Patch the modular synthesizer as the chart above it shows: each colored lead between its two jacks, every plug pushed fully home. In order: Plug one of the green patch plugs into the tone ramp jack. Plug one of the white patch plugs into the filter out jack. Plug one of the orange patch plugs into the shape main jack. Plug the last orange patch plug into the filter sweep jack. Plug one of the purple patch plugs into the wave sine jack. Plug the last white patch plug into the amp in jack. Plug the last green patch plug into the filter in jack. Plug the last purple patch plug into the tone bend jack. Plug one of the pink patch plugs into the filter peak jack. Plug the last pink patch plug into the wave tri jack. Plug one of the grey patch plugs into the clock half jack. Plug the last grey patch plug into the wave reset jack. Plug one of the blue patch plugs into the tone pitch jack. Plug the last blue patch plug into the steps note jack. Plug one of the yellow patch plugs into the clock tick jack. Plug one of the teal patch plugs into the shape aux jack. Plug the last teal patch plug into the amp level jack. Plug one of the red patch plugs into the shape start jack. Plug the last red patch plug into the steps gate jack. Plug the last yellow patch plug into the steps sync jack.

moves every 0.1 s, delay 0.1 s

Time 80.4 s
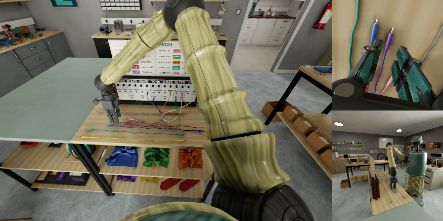C541 R422645402500600500506500600028e513512374 E463540

hold
hold
R499508499500500500494
R498516498
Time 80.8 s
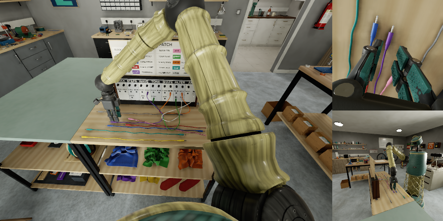C541 R422646402500600500506500600028e512512374 E463540

R498519498
R499515499
R500509499500499500500
R500505499
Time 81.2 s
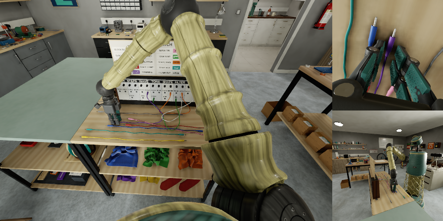C541 R422653402500600500506500600022e509516375 E463540

R500503500
hold
hold
R500503500500500500478
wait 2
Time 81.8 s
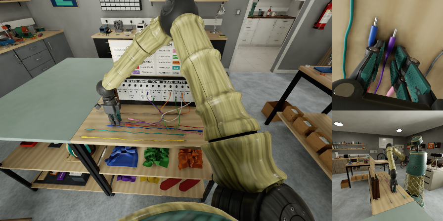C541 R422653402500600500506500600022e509516376 E463540

hold
hold
hold
hold
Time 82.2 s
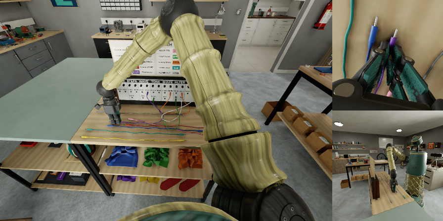C541 R422653402500600500505500600008e509516376 E463540

hold
R502493500500501500500
R505477500500503500500
R511463502500508500500
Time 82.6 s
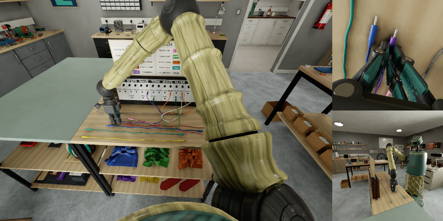C541 R423649401500600500508500600008e512513374 E463540

R519458505500514500500e525474490
R528463509500522500500e529475489
R536471513499529500500
R542476516499533500500
